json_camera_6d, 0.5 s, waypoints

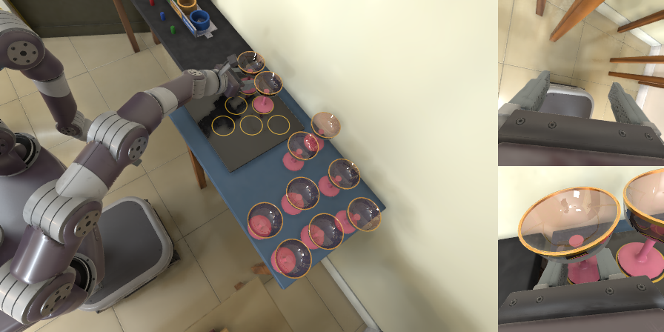R 2 -289 850, 69 -30 66, 58 77 -26, 44. L -427 -43 941, 44 39 81, 60 54 -59, 94. Base. Camera 1515, 9 -38 -92
{"right": {"position": [0.002, -0.289, 0.850], "rotation": [0.427, -0.562, -0.708, 0.581, 0.771, -0.261], "gripper": 0.044}, "left": {"position": [-0.427, -0.043, 0.941], "rotation": [0.665, -0.747, -0.006, 0.602, 0.540, -0.588], "gripper": 0.094}, "base": [0.000, 0.000, 0.000]}

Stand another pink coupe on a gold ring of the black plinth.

{"right": {"position": [-0.028, -0.270, 0.830], "rotation": [0.428, -0.560, -0.710, 0.575, 0.774, -0.264], "gripper": 0.044}, "left": {"position": [-0.427, -0.042, 0.941], "rotation": [0.665, -0.747, -0.006, 0.602, 0.541, -0.587], "gripper": 0.094}, "base": [0.000, 0.000, 0.000]}
